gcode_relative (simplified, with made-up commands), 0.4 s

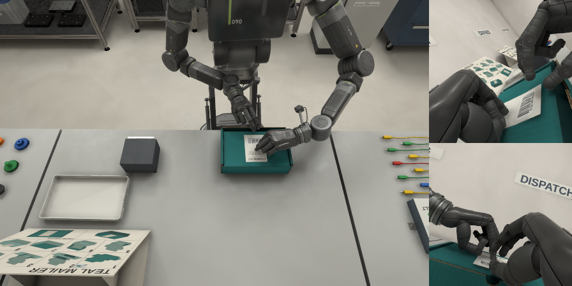R 360 7 953, 81 34 -48, 54 -13 83, 10, tips 15 34 124, 24 59 125, 6 59 125, -10 41 66, -22 39 59. L 443 11 933, 11 -65 -75, -13 74 -66, 0, tips 21 -45 81, 17 -50 125, 6 -43 75, -10 -40 66, -22 -39 60. Base. Camera 887 -168 1740, -51 2 -86, 7 100 -2

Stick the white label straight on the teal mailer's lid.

T1 G91 G1 X0.6 Y-29.4 Z19.2 A-1.0 B0.6 C0.2 S38.1
T1 M100 (thumb) -0.2 -15.3 0.0
T1 M100 (index) 0.0 16.0 0.0
T1 M100 (middle) 0.0 16.1 0.0
T2 G91 G1 X-4.4 Y-0.1 Z10.5
T2 M100 (index) 0.9 4.2 -2.8
